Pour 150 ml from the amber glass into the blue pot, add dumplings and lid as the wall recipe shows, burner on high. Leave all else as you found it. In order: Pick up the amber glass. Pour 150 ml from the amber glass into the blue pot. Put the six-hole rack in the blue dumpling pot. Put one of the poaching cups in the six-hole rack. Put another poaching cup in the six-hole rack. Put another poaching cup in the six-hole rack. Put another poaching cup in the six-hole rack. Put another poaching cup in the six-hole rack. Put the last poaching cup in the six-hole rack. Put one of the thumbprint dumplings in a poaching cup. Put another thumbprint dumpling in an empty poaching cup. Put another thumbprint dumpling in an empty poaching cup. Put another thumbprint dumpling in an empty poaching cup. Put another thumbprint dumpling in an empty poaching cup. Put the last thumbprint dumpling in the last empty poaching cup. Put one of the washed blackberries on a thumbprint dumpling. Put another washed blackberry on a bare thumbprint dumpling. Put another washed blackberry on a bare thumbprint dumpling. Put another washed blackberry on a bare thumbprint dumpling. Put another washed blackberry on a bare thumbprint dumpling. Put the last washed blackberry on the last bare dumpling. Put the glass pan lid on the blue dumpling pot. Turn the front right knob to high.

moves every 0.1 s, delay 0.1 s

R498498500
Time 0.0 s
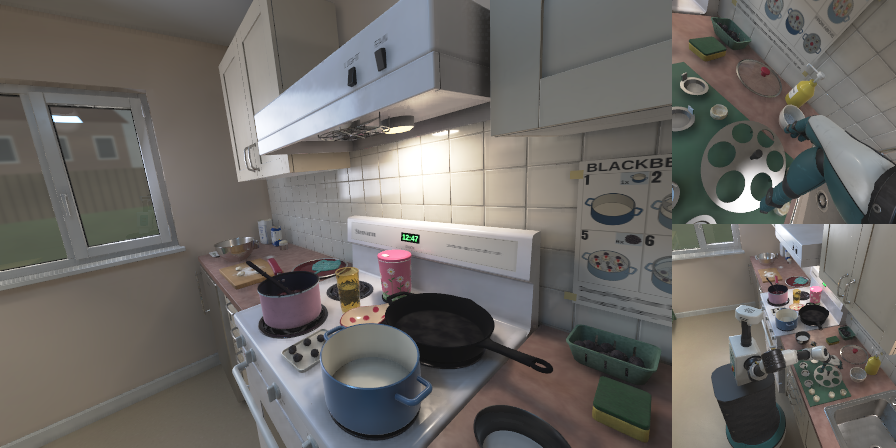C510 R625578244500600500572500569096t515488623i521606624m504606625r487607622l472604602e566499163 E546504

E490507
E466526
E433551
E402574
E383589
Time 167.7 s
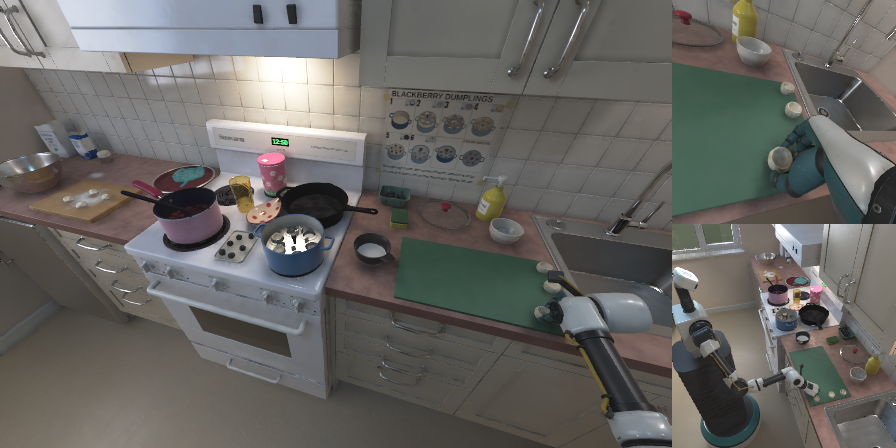C538 R640655349482597519572500569021t515522624i515572625m507543569r491540562l479539556e600613248 E502538

Rm500501498l500501499
hold
Rt500505499i501495499r499501498l500501499
hold
hold
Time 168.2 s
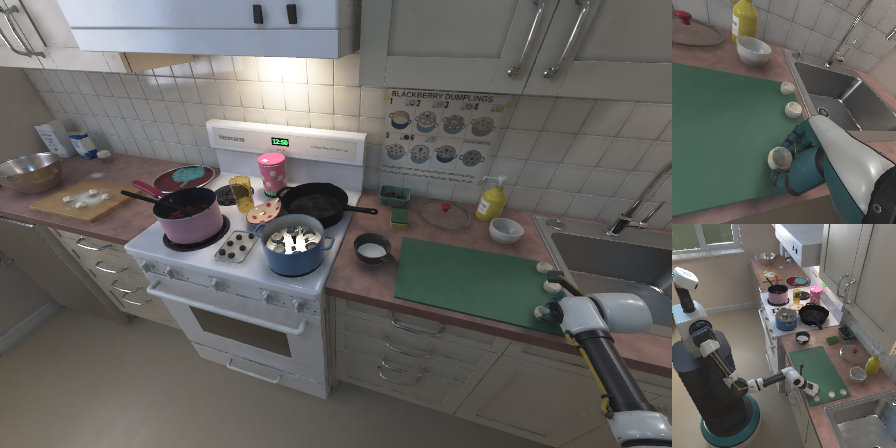C538 R640655349482597519572500569020t515523624i515572625m507544567r490541560l479540554e600613248 E502538

R499497499
hold
hold
hold
R499484500
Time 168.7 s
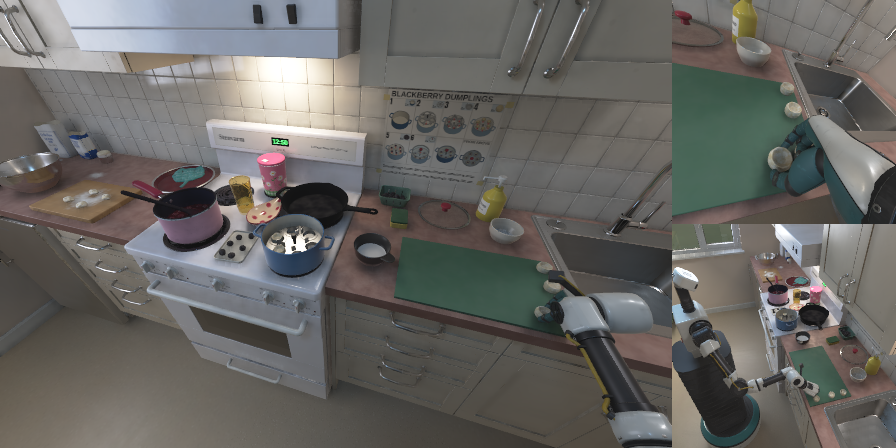C538 R640655349482597519572500569020t515523624i515571625m507544567r490541559l478541554e600613247 E502538

R499468500
R499453500
R497445500
R493442503500502500500
R487447509499506500500
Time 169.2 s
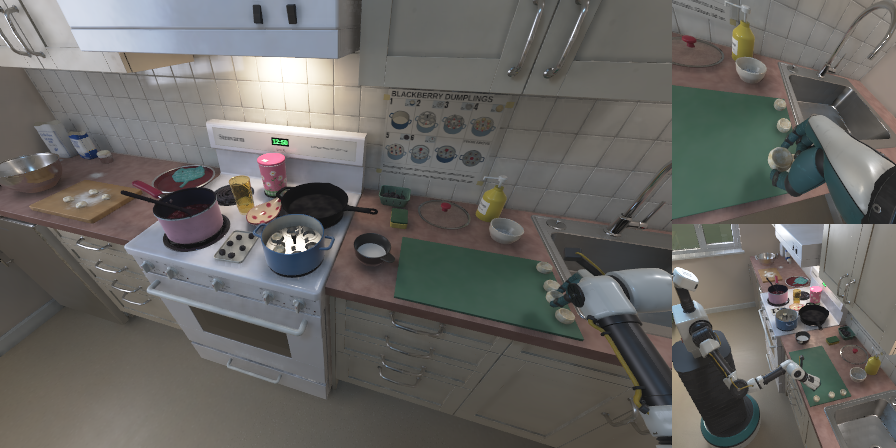C538 R639635350482597519572500569019t515524624i515571625m507544567r490541559l478541554e606606246 E502538

R474464519499514500500
R461483529500521500500
R452495535500524500500
R450499537499526500500
R449500537499526500500
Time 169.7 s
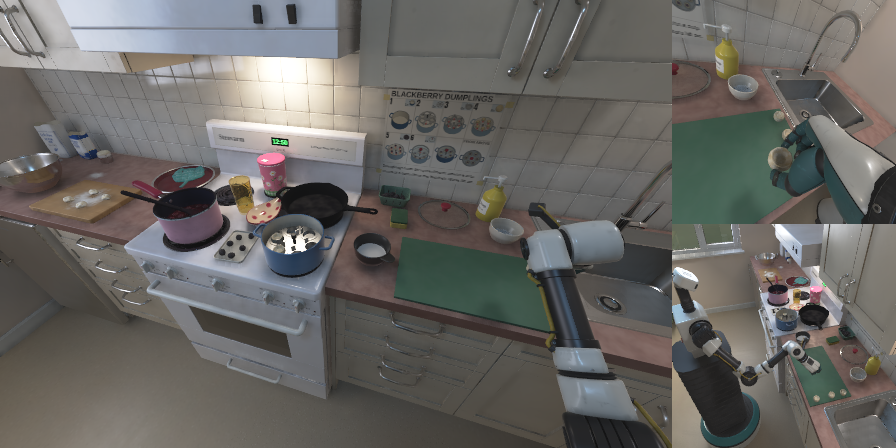C538 R624623362488596524590500543019t515524624i515571625m507544567r490541559l478541554e590613267 E502538

R450499535499525499500
R457499529500521499500
R466498522500517499500
R480498513500510499500
hold
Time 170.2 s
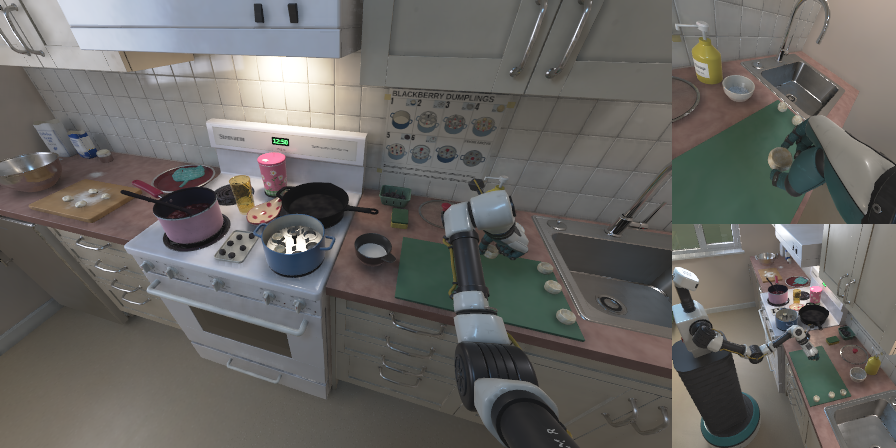C538 R604623377498597525600500506019t515524624i515571625m507544567r490541559l478541554e560609291 E502538

hold
hold
hold
B501502503
B504507512
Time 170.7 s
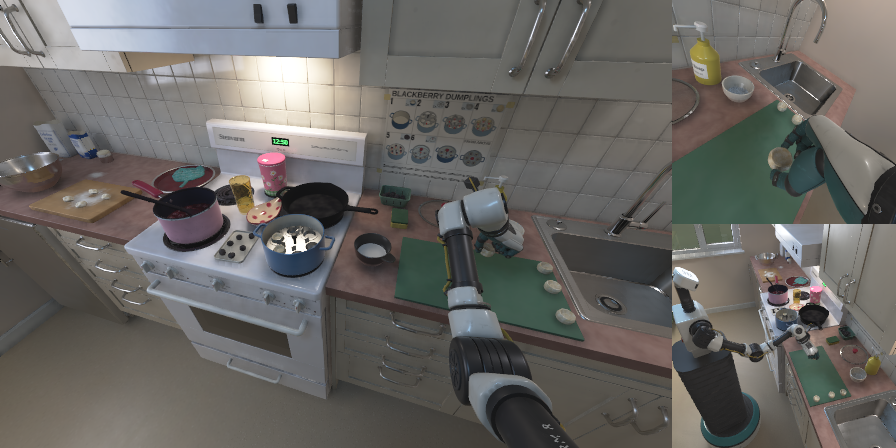C538 R603623378499597526600500505019t515524624i515571625m507544567r490541559l478541554e557607292 E502538

B508515525
B512524539
B515532552
B518538562
B520542567
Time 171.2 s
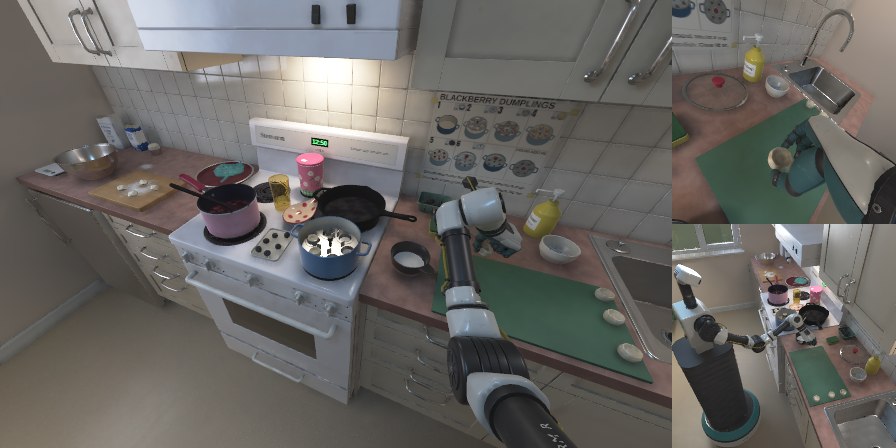C538 R602623378499597526600500506019t515524624i515571625m507544567r490541559l478541554e558607290 E502538

B521544571
B520545573
B519543569
B518539564
B516534556
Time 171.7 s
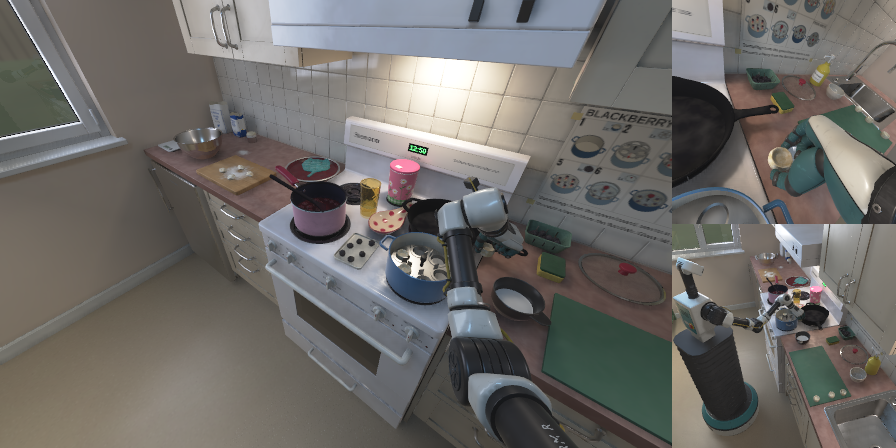C539 R603623378499597525600499505019t515524624i515571625m507544567r490541559l478541554e557607291 E502538

B513528545
B510520532
B505510517
hold
R503499497
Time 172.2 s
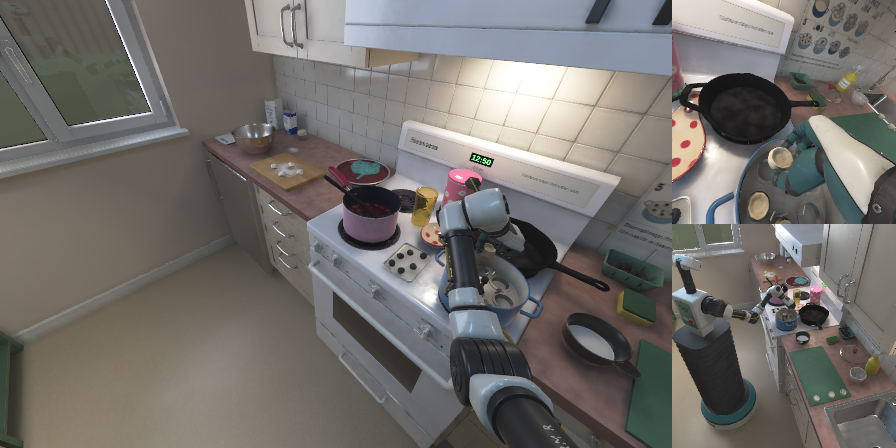C539 R604623377500597525600499505019t515524624i515571625m507544567r490541559l478541554e560607291 E502538

hold
hold
hold
hold
hold
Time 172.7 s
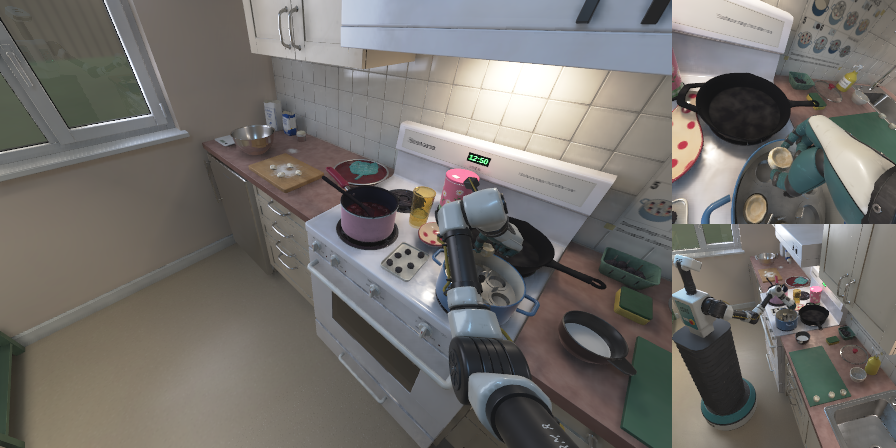C538 R603623378499597525600500505019t515524624i515571625m507544567r490541559l478541554e557607293 E502538

hold
hold
hold
R499509501
R499520503500501500500
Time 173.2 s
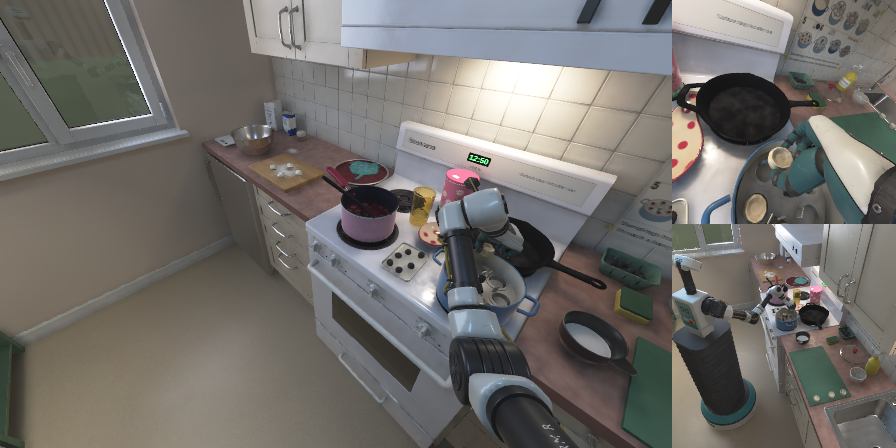C538 R603624378499597526600500505019t515524624i515571625m507544567r490541559l478541554e557607292 E502538

R500529502
R500530501
R500525500
R499518499501500500500
R498514499
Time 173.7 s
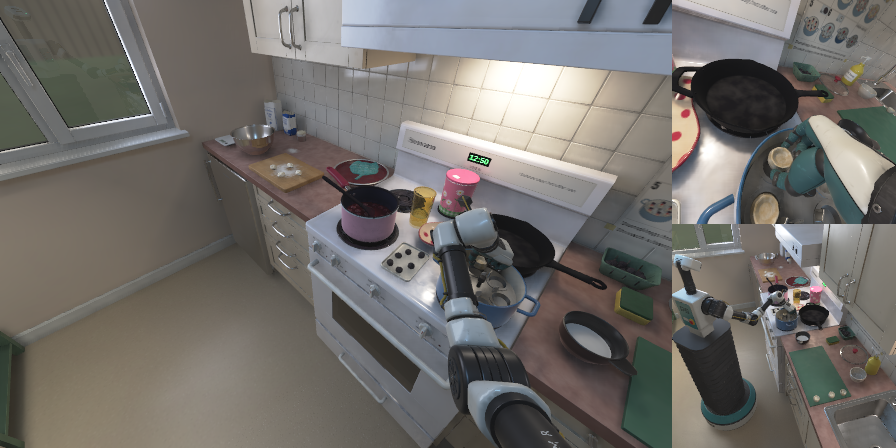C538 R604638379499597525600500505019t515524624i515571625m507544567r490541559l478541554e557610290 E502538

R498513499t499503499i500497500
Rt500501500i500499500
R499501499t500499500i500501500
Rt500497500i500503500
Rt500495500i500504500
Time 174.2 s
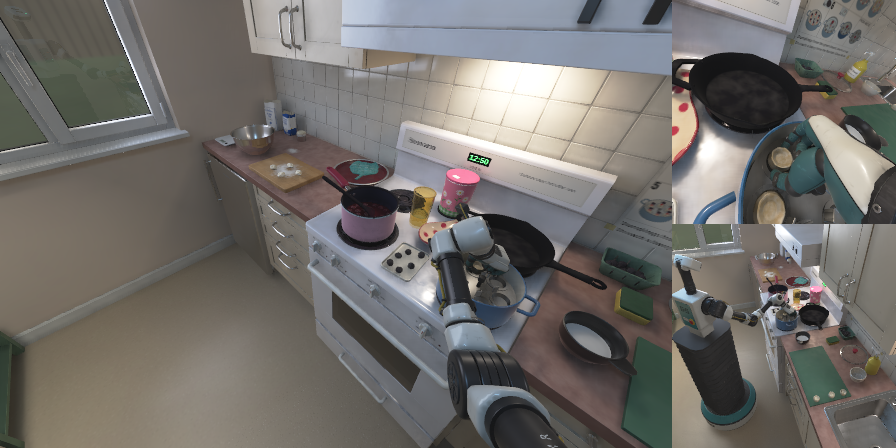C538 R604643380499597526600500505021t515523624i515572625m507544567r490541559l478541554e556611289 E502538

hold
Rt500496500m500500502r500500501l500499501
Ri500502500m500499504r500500502l500500502
Rt501498500m500499505l500500502
Rm500500505r500500502l500500502
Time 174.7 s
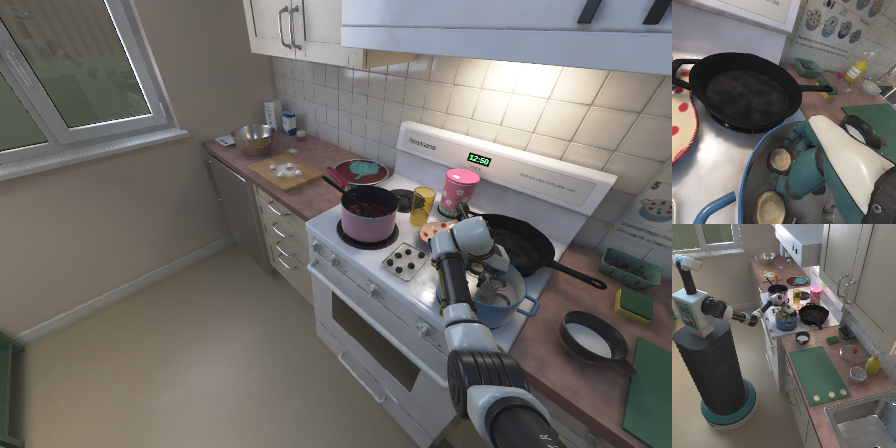C538 R604643380499597526600500505028t514517624i515576625m507544569r490541560l478541555e556611289 E502538

Rr500500502
Ri500501500r500500502l500500502
Rr500500502
Rm499500501r500500502
Rr500500502l501500501
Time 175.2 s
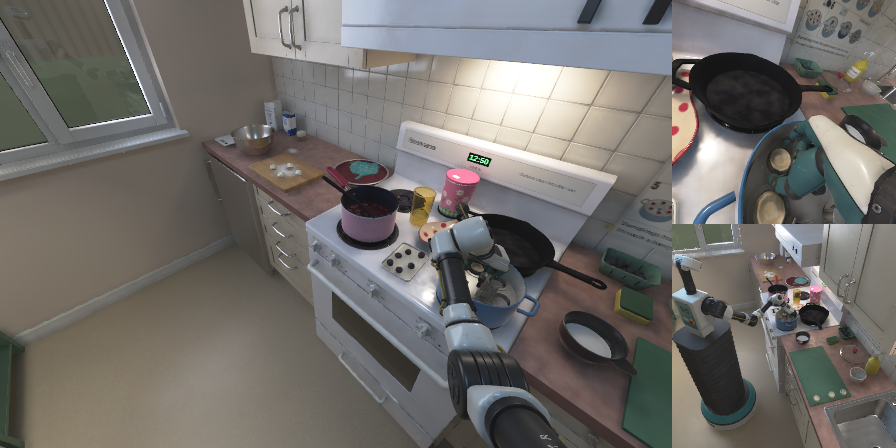C538 R604643380499597526600500505029t515516624i515577625m507544573r490541563l478541557e556611289 E502538

hold
R499491499r500499501l501499501
R499479499r500499501
R501465498500499500500
R503453496499498499500l500499501
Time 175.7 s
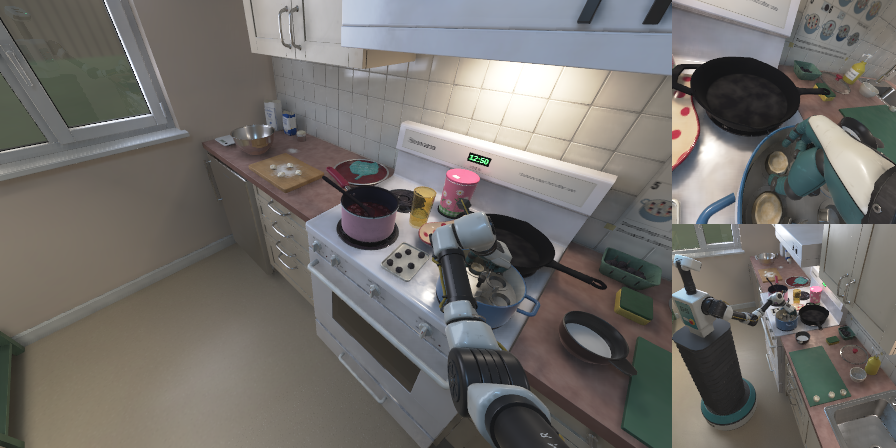C538 R604638379499597526600500505030t515516624i515578625m506544574r490540566l479540559e557611290 E502538

R513456490496493498500t500496500i500504500
R527470482492485496500
R538486475489480494500
R542494472489478493500
R542497472489477493500
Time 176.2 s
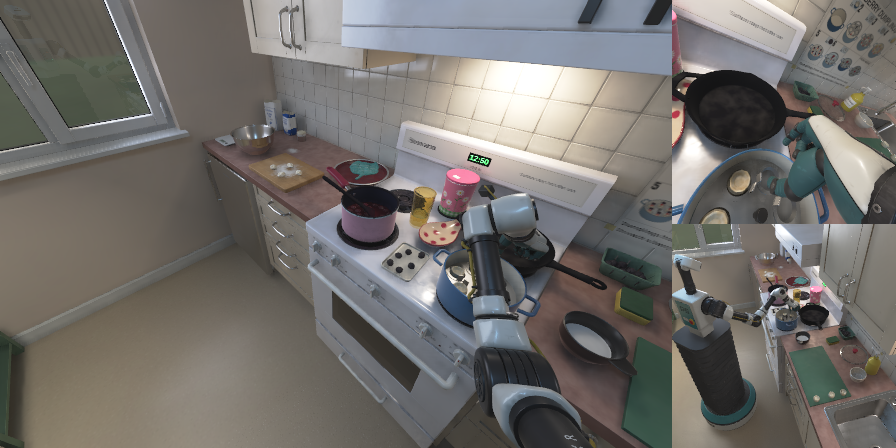C538 R616623371501599514596495527035t515513624i515581625m506544574r490540566l478539560e566609288 E502538

R540498473488476493500
R539498474488477494500
R540498473489477494500
R540497472489477493500
R539498472489477493500
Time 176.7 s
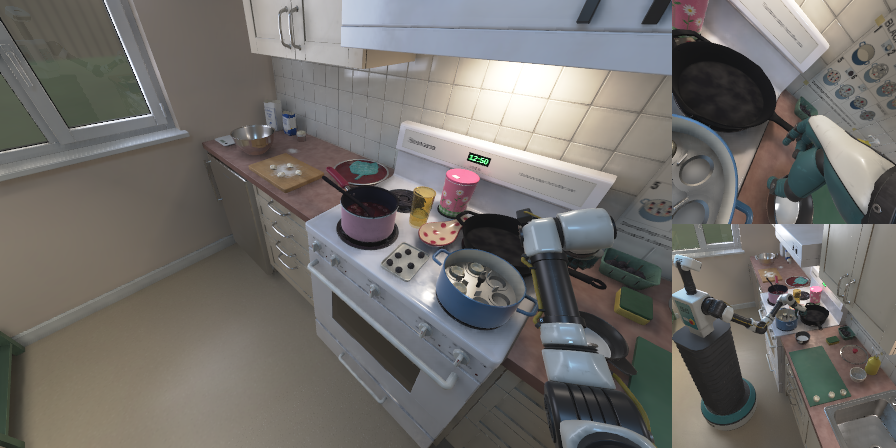C538 R638623357510599496576495565035t515513624i515581625m506544574r490540566l478539560e586609276 E502538

R536498475490480494500
R529498479492484495500
R518498486495489497500
R507498493
hold
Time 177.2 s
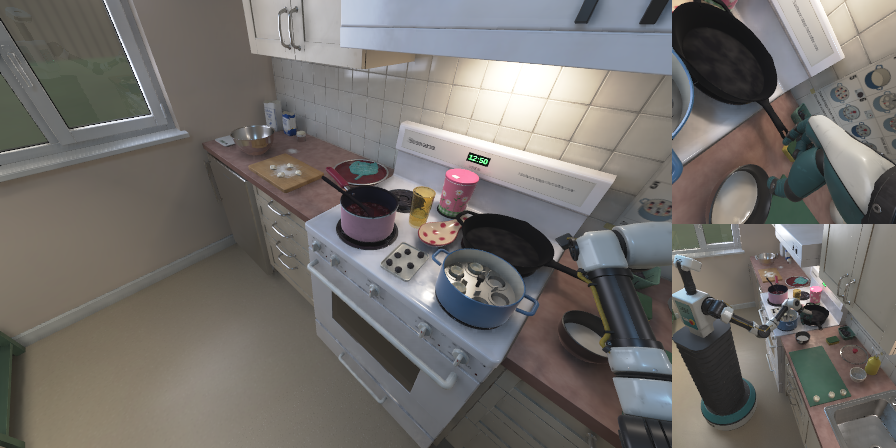C538 R653623347521597486554500584035t515513624i515581625m506544574r490540566l478539560e601604264 E502538

hold
hold
hold
B498497495
B495492487
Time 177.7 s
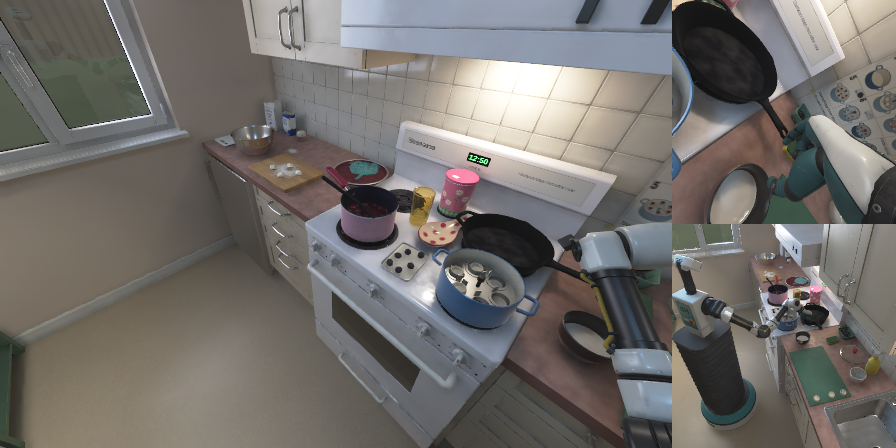C538 R654623347521597486553500585035t515513624i515581625m506544574r490540566l478539560e602604263 E502538

R501498498 B492486477
R502498497500500500500 B489481468
B486477461
B483473455
B481470449
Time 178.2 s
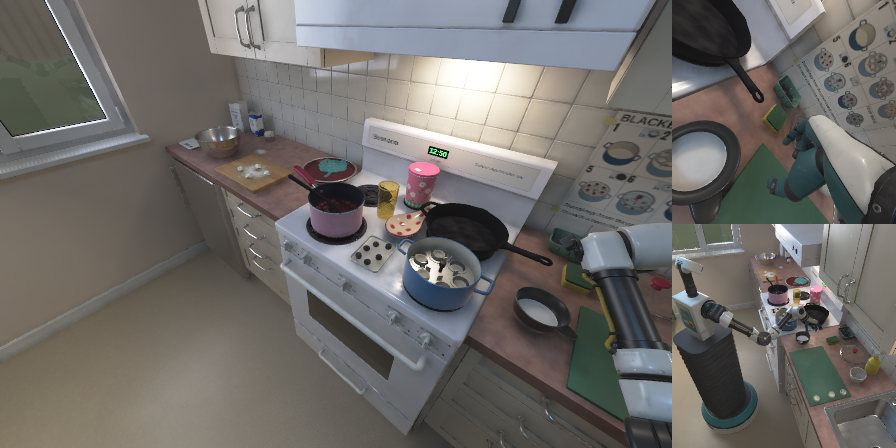C539 R654623346521597486554500584035t515513624i515581625m506544574r490540566l478539560e600603265 E502538

B480468445
B479467443
B479467444
B479467444
B480469447
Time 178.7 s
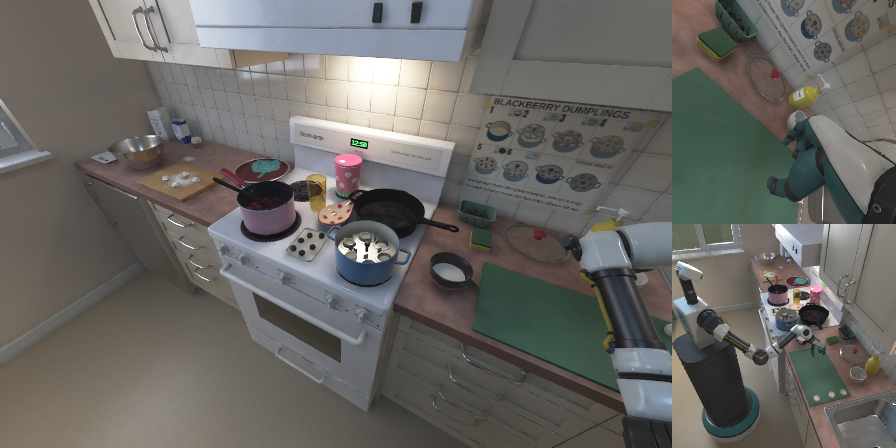C538 R653623347521597486553500584035t515513624i515581625m506544574r490540566l478539560e599604266 E502538

B482471451
B485475458
B487479465
B490484473
B494489481
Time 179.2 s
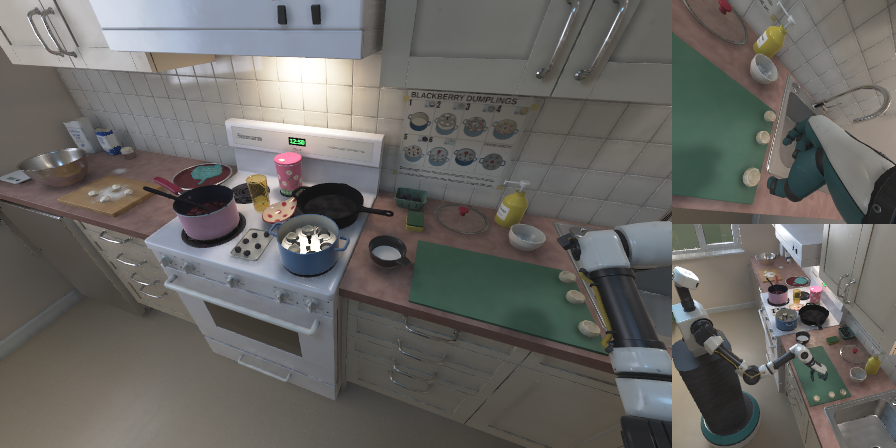C538 R653623347521597486553500585035t515513624i515581625m506544574r490540566l478539560e599604266 E502538

B497495491
hold
hold
hold
hold
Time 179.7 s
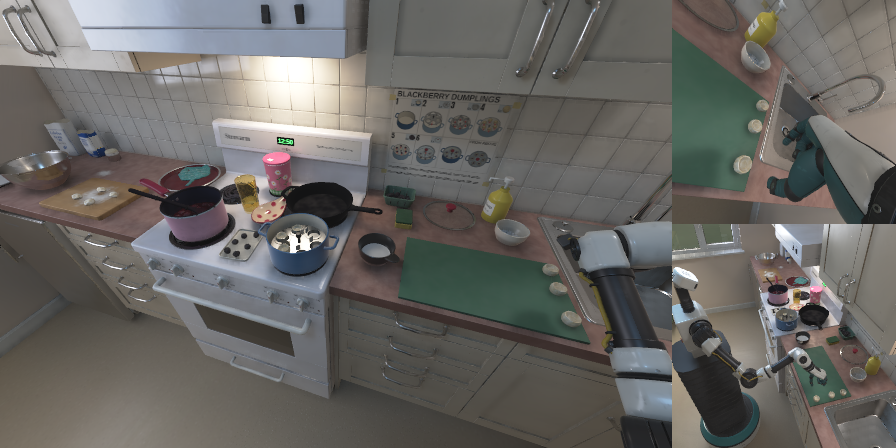C538 R653623347522597486553500585035t515513624i515581625m506544574r490540566l478539560e602604263 E502538

hold
hold
hold
hold
hold
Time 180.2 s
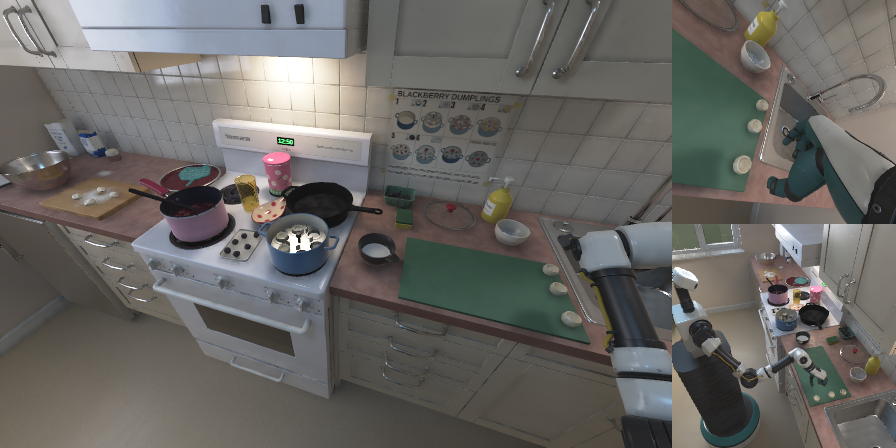C538 R654623347521597486553500584035t515513624i515581625m506544574r490540566l478539560e601604263 E502538

hold
R501512498
R503527497
R504543497
R504549497
